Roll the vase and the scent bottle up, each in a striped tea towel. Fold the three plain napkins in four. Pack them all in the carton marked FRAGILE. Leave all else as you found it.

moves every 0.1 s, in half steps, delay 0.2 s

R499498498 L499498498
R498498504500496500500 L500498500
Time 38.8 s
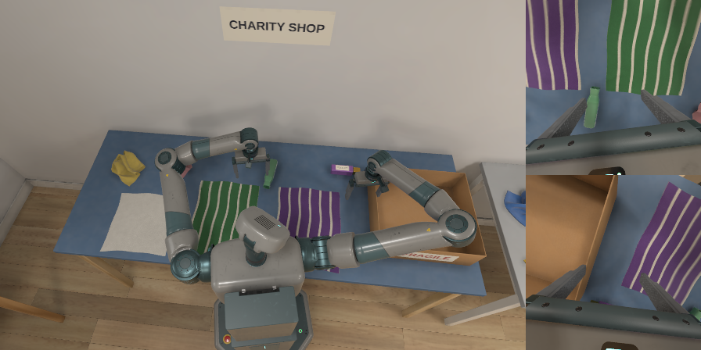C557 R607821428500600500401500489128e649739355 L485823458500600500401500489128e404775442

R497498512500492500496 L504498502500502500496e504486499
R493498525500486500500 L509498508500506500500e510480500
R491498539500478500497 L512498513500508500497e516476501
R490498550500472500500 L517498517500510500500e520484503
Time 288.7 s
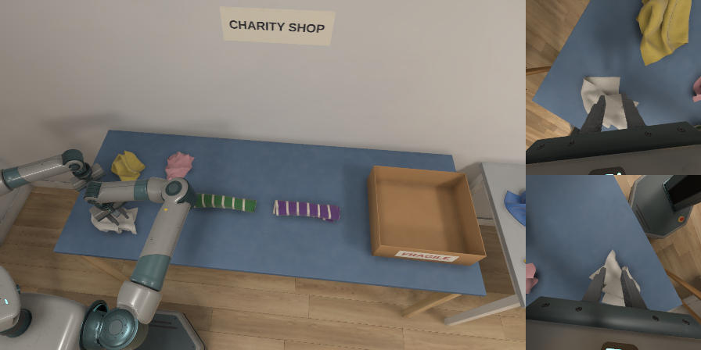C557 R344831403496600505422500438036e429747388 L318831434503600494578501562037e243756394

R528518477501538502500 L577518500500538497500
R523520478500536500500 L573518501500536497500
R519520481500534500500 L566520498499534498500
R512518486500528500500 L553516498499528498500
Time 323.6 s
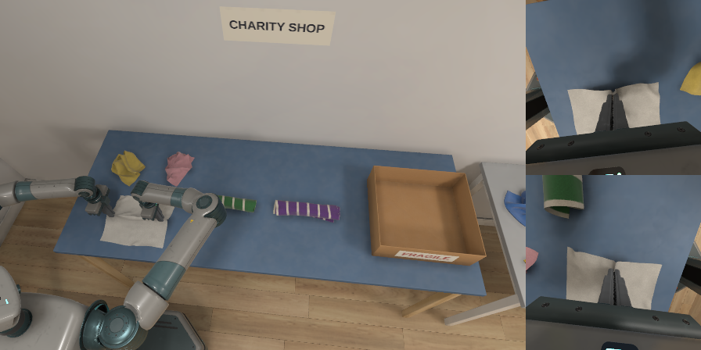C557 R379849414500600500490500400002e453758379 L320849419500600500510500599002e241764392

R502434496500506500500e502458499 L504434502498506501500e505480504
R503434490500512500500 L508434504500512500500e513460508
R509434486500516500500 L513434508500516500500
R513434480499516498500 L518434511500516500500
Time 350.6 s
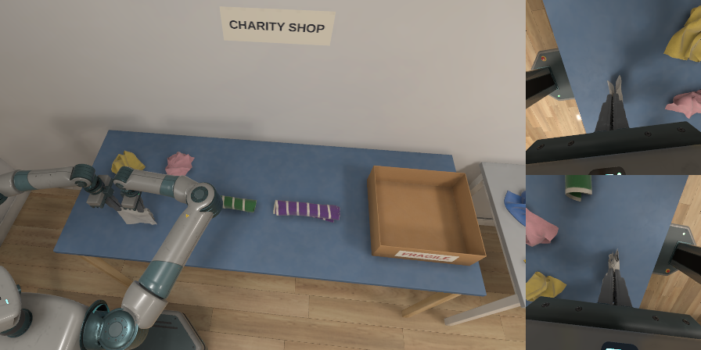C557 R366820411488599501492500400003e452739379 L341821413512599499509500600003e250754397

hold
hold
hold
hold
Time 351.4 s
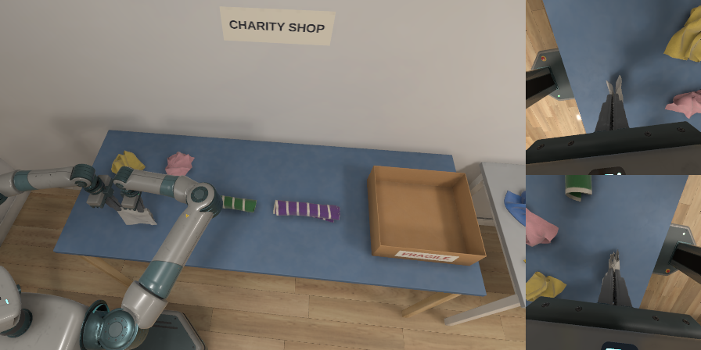C557 R366820411488599501492500400003e452739379 L341821413512599499509500600003e250754397

hold
hold
hold
R506498488 L504496489
R511498477 L512496479
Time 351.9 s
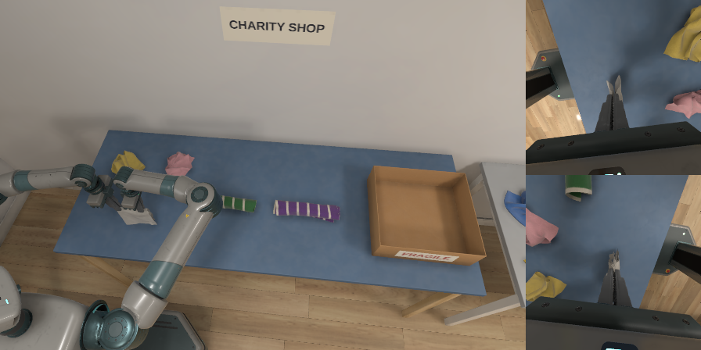C557 R366820411488599501492500400003e452739379 L341821413512599499509500600003e250754397

R520496463 L521496465
R526496451500502500500e531492482 L527496453e518496507
R532496442 L532496442e523494508
R534496438500502500500 L534496438
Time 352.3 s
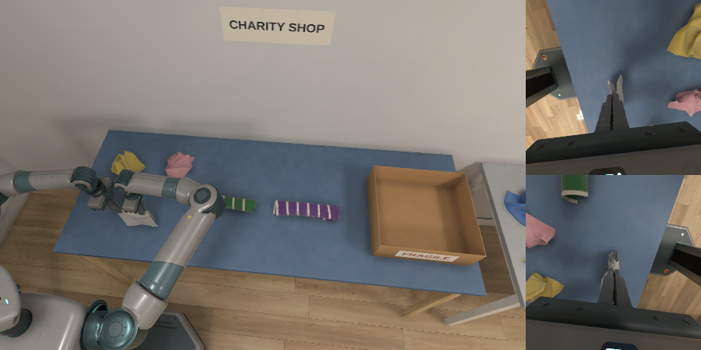C557 R369820406488599501492500400003e456739377 L345820408512599499509500600003e253754397

R534498435 L534498435500502500500
R533496433499502498500e537492475 L532496436
R532498432 L531498435
R531498430 L530498433
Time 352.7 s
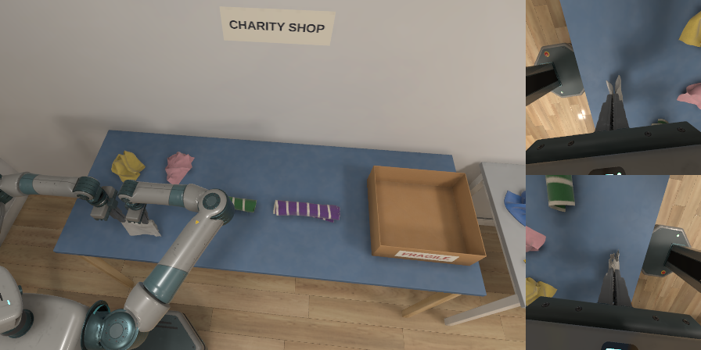C557 R375820395488599502491500400003e464738371 L351820397512599499509500600003e258753399

R530502426 L530502426499500498500
R529504421 L529504419
R529508419 L528508417
R527512423 L526510424
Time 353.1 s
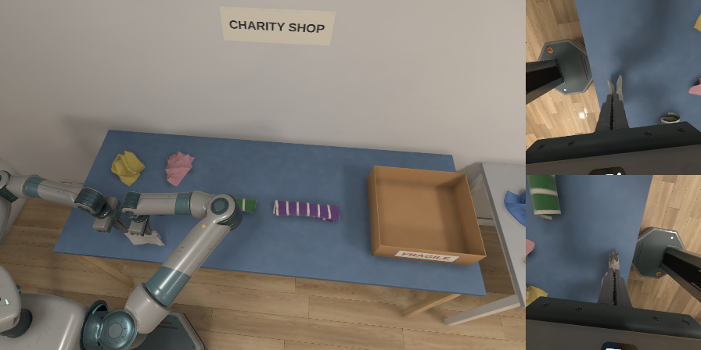C557 R381820382488599501490500400003e471737366 L356820384512599499509500600003e265753400

R523514441 L523514443
R518518467496500501500 L519518469496500501500
R512522506490500500500e506510495 L514522505490500500500
R507528537486500501500 L507526537486500501500
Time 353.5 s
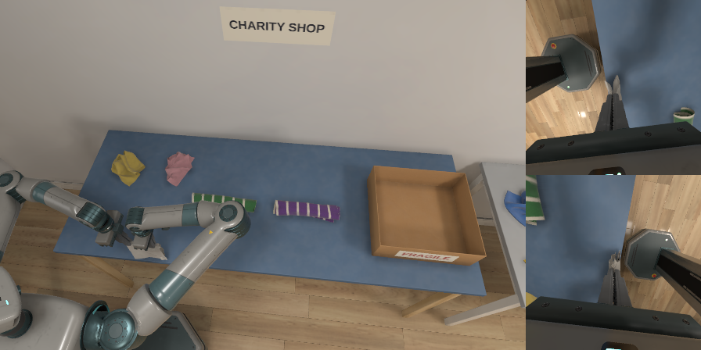C557 R386823371488599501490500400003e476740362 L361823373512599498509501600003e273756401

R503530558483500500500 L501530559483500500500
R502534563481500501500 L500536564483500500500
R504538559481500501500 L502538560483500500500
R504542552484500502500 L504542552483500500500
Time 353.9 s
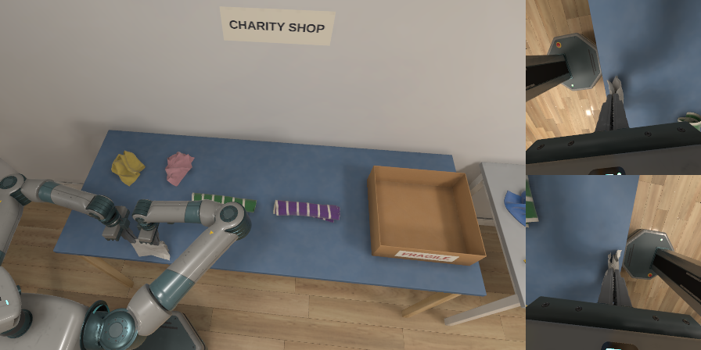C557 R387829380487599491490489401003e475743363 L362829382511599488509511599003e271761401

R504544549484500502500 L503542548482500503500
R504544546483500500500 L504544546482500503500
R503544548481500501500 L503544548481500501500
R503544548480500503500 L503544548480500500500
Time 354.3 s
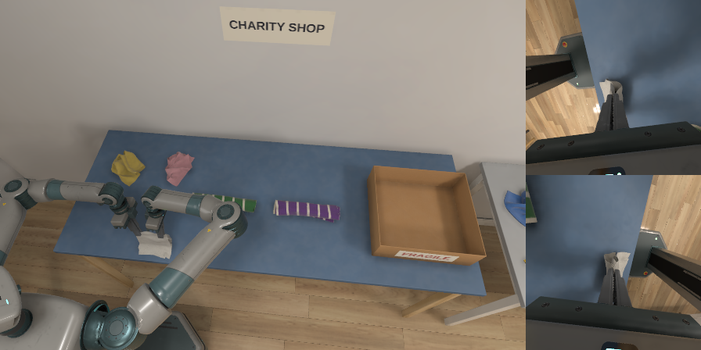C557 R388837389486597479491477403003e471750367 L364837392510597476509523597003e272768400

R503542548477500502500 L503542548478500501500
R503540548477500502500 L503542548477500502500
R504538549477500502500e443542534 L504540549477500502500
R504538549477500502500e438540534 L504538549477500502500
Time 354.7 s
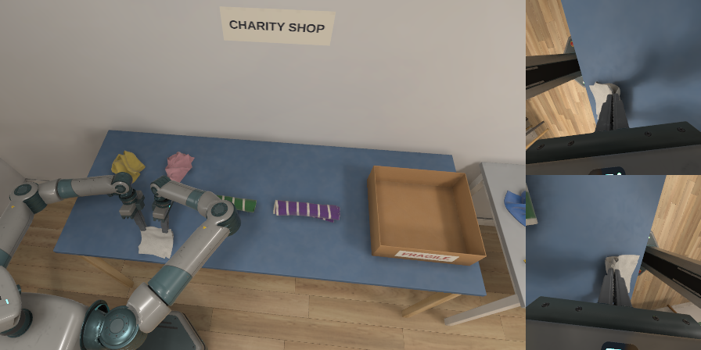C557 R389845398485592465491463407003e464758372 L364845401509592462509537592003e278775399

R504534549480500500500 L504534549480500503500
R503530545483500500500 L502530546484500502500
R502522536488500501500 L502522536490500503500
R500514527493502500500 L500514527494500502500
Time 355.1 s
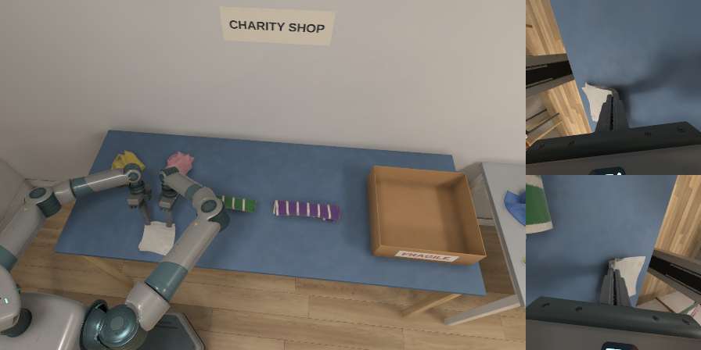C557 R390852408484586452492450414003e452765378 L365852410507586449509550586003e290779398

R501508514 L500508513
hold
hold
hold
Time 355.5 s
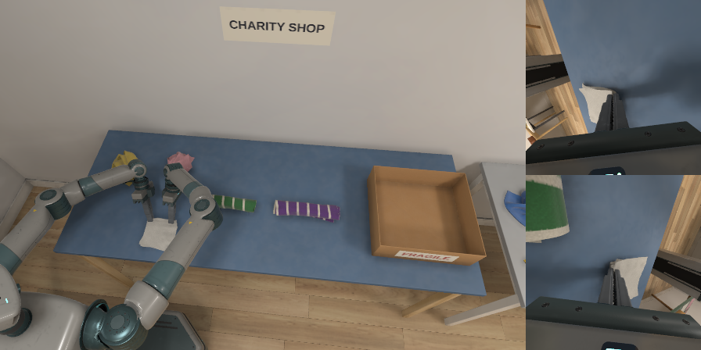C557 R390854412483584449491447416003e448768380 L366854414507584446508553584003e296780397

hold
R499498498500500500519 L499498498500498500519
hold
hold
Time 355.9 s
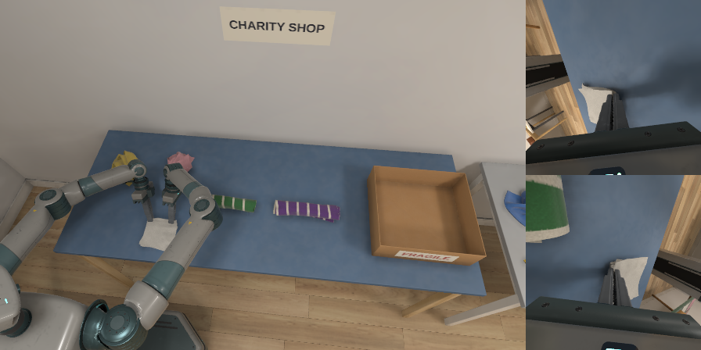C557 R390854412483584449491447415003e448768380 L366854414507584447508553584003e295780397

hold
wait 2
R499494508502500499500 L499494508503502500500
R500490520506498498506 L500488520506502498507
R502482533510498497500 L499482533512502499500
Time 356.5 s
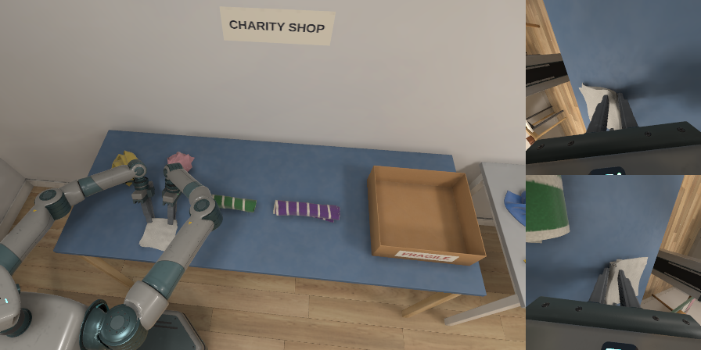C557 R390854412483584449491447415022e448768380 L366854414507584447508553585022e296780397

R505474534516498498500 L497476537516500498507
R510466527521498495500 L494468532523502501500
R515460517526498491504e526454495 L487460527527502503500
R519456509527498490500e534444489 L480456520529502506500e461454514
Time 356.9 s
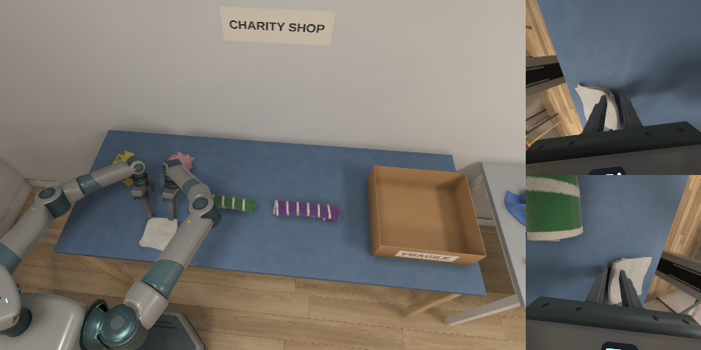C557 R391850418485589456492455411028e448764381 L366850421507589454509545589030e295776398

R522450506529498489500 L473450517529502506503e458446514
R522444506527498490500 L466444515529502506500e450442510
R524444505527498490503 L461444511528504504500e449448508
R526444505524498489500 L455444506526504505500
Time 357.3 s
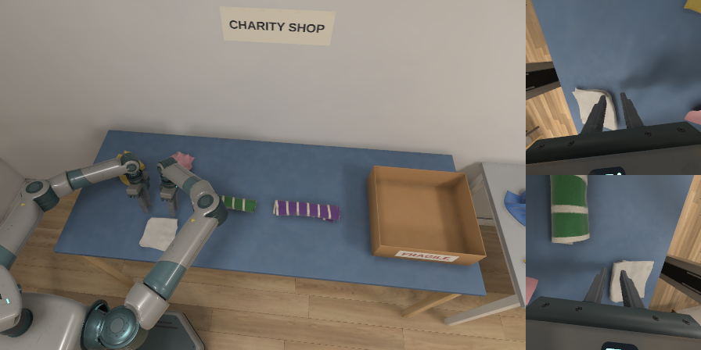C557 R395842420492596473490472404032e456752378 L361842425503596472509528596033e286767401

R524444505524498489500 L454444504525502504500
R520452503518498491500 L458452504521502505500
R516462501515498494500 L466462501514500502503
R509478498 L480478500507500502500
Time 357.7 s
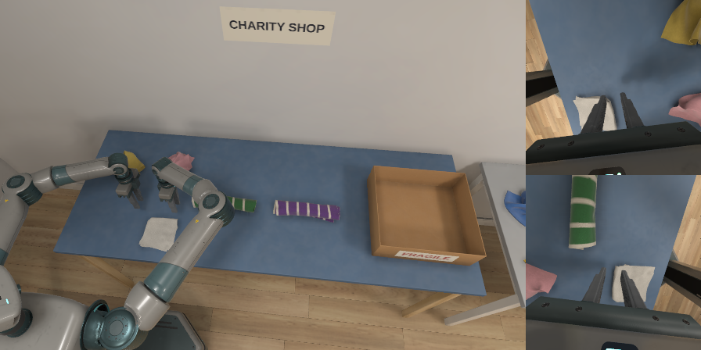C557 R400832421498599488490488401035e462744373 L354832426500599488510512599033e275758401

R504488499 L492490499503500500500
hold
R499498498
hold
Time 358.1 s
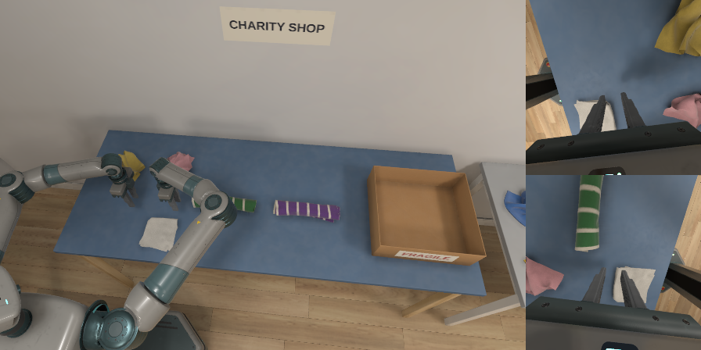C557 R401830421499600492491492401035e463742372 L351830426499600492510509599036e272756401

hold
hold
B502503500
B508512500
B516524499
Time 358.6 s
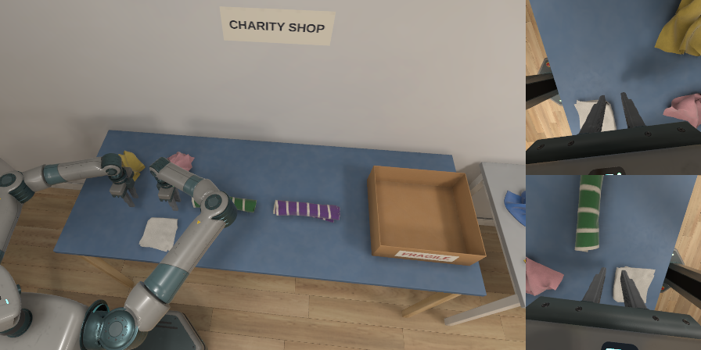C557 R401830422499600491491491401035e463742373 L351829426499600491510509599036e272756402

B523535498
B528543498
B531547497
B532548497
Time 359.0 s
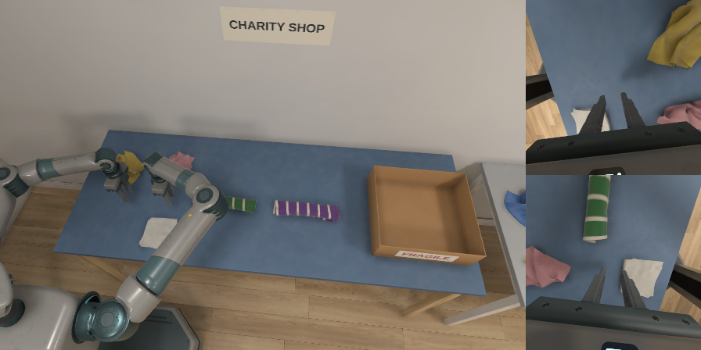C557 R388830432499600491490491401035e450742383 L338830437499600491510509599036e259756412

B530545498
B525538498
B518528498
B511517499
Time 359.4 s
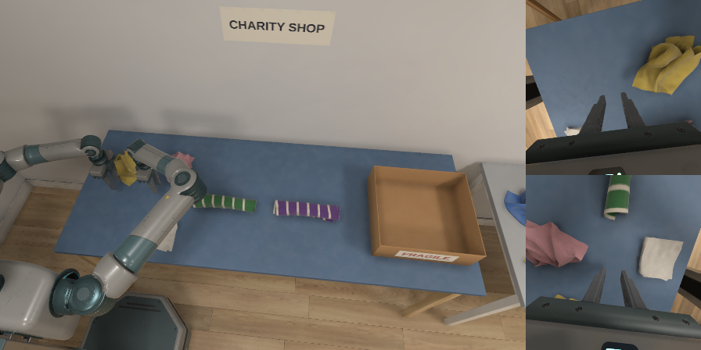C557 R371830447500600491489491401035e433742396 L321830452499600491511509599036e242756428

hold
hold
hold
hold
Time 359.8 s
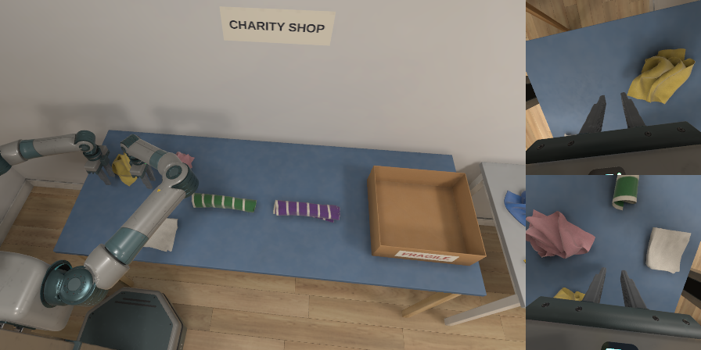C557 R367829449500600491489491401035e429742399 L318829455499600491511509599036e238756431

hold
hold
hold
hold
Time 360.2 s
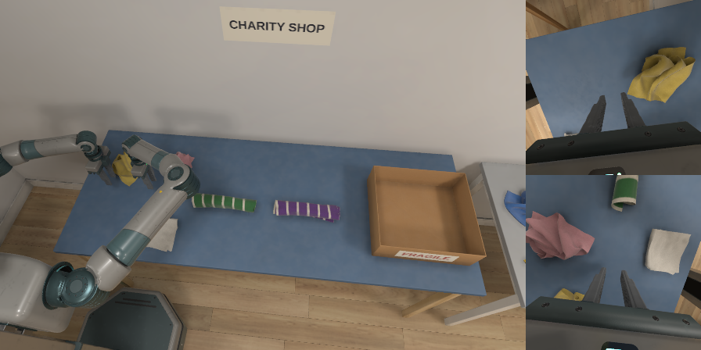C557 R367830449499600491489491401035e429742399 L318830455499600491511509599036e239756431

hold
hold
hold
R492498509 L496498505502498499500
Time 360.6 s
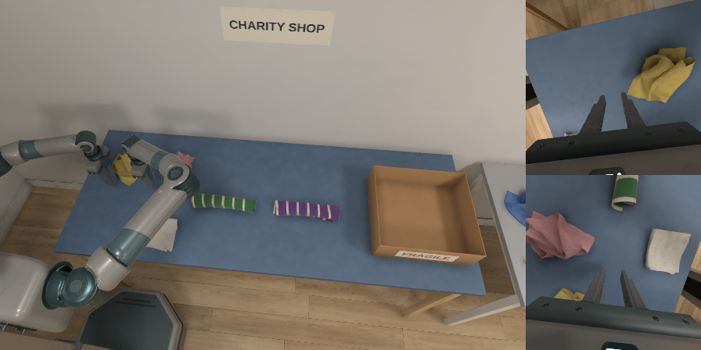C557 R368830449499600491489491401035e429742399 L318830455499600491511509599036e239756431

R483498517503502500500 L496498515503494500497
R474498532504504499500 L493498528504490499500
R466498545506506498500 L493498538506488501500
R459498555507506500500 L492498546507486500500
